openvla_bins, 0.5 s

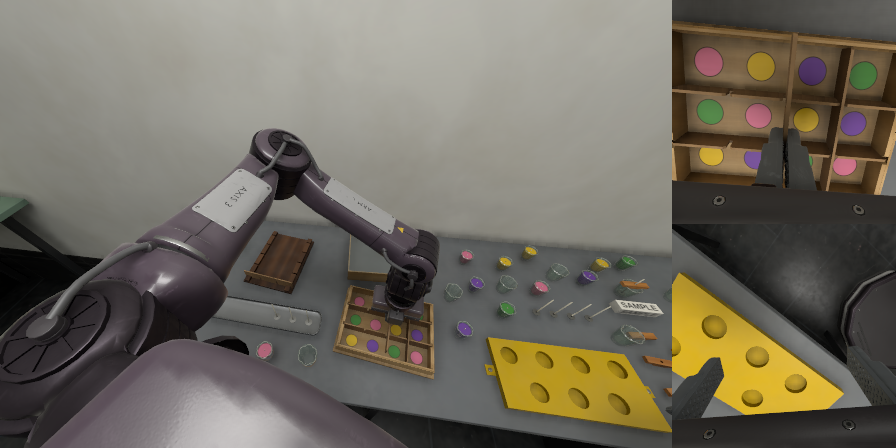R 564 364 407, 1 69 72, -80 43 -41, 110. L 143 245 638, 2 64 77, 97 18 -17, 2. Base. Head 32 46. Camera 1562, 0 -69 -72

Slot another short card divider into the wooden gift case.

128 128 128 128 128 128 255 127 137 136 126 128 129 0 128 128 128 128 128
